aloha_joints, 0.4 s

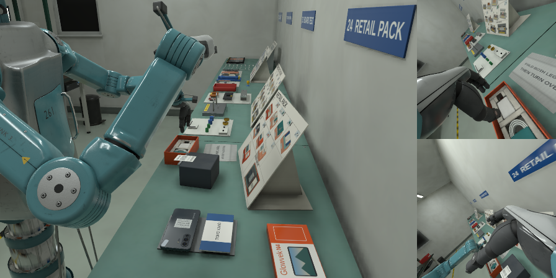R joints 55 33 -26 108 -79 56 -126, 453 -41 460, -40 90 -16, 91 41 4, 96, tips 15 -12 123, 21 106 124, 4 106 125. L joints 43 49 -44 103 22 -109 101, 478 401 115, 0 2 -100, -30 -95 -2, 55, tips 15 -12 124, 22 -82 126, 4 -81 125. Torso joints 362. Base. Camera 410 -817 537, 13 92 -37, 99 -14 -1
[0.743, 0.852, -0.771, 1.789, 0.380, -1.902, 1.766, 0.57, 0.015, -0.012, 0.124, 0.022, -0.082, 0.126, 0.004, -0.081, 0.125, 0.965, 0.578, -0.460, 1.881, -1.373, 0.986, -2.191, 1.00, 0.015, -0.012, 0.123, 0.021, 0.106, 0.124, 0.004, 0.106, 0.125, 0.362, 0.000, 0.000, 0.000]

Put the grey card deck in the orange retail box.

[0.760, 0.856, -0.758, 1.805, 0.394, -1.932, 1.751, 0.57, 0.015, -0.012, 0.124, 0.022, -0.082, 0.126, 0.004, -0.081, 0.125, 0.965, 0.578, -0.460, 1.881, -1.373, 0.986, -2.191, 1.00, 0.015, -0.012, 0.123, 0.021, 0.106, 0.124, 0.004, 0.106, 0.125, 0.362, 0.000, 0.000, 0.000]
